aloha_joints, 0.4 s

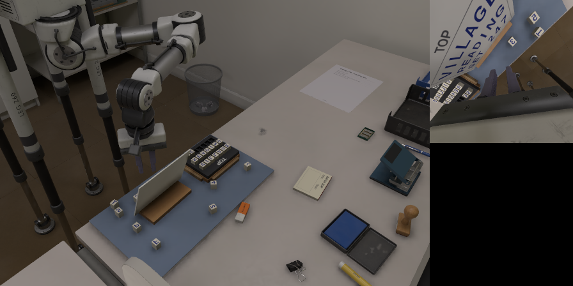R joints -48 96 87 124 -96 -89 -36, 626 -98 837, 0 0 -100, -64 -77 0, 21. Torso joints 545. Camera 1153 -535 1494, -44 62 -65, 81 58 1
[-0.842, 1.676, 1.527, 2.169, -1.679, -1.545, -0.631, 0.19, 0.545]

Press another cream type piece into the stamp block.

[-0.565, 1.689, 1.586, 2.117, -1.664, -1.495, -1.513, 0.19, 0.547]
